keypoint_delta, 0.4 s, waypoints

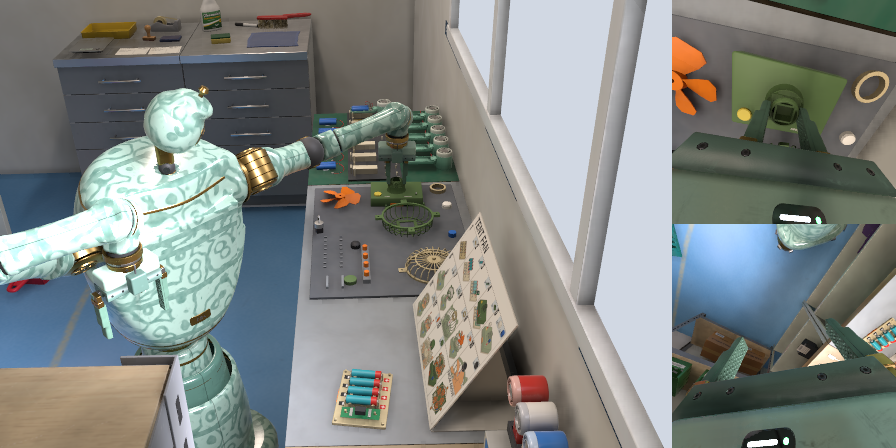R -402 835 1110, 0 100 0, 72 0 69, 110. L 151 1039 2043, -1 100 1, 100 1 -5, 37. Base. Camera 1113, -2 50 86, 100 3 0

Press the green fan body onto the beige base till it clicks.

R500500500 L500489499490500501511500500 B500500500
